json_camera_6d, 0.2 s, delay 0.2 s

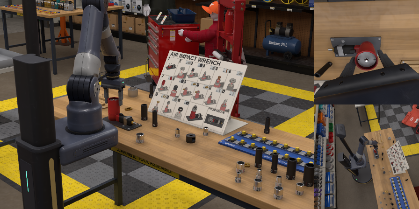R -211 -13 2279, 0 95 32, -89 -15 44, 67. Base. Camera 833, 0 -95 -33
{"arm": {"position": [-0.211, -0.013, 2.279], "rotation": [-0.463, 0.288, -0.838, -0.886, -0.146, 0.439], "gripper": 0.067}, "base": [0.000, 0.000, 0.000]}

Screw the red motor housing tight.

{"arm": {"position": [-0.211, -0.013, 2.279], "rotation": [-0.462, 0.288, -0.839, -0.887, -0.145, 0.439], "gripper": 0.027}, "base": [0.000, 0.000, 0.000]}
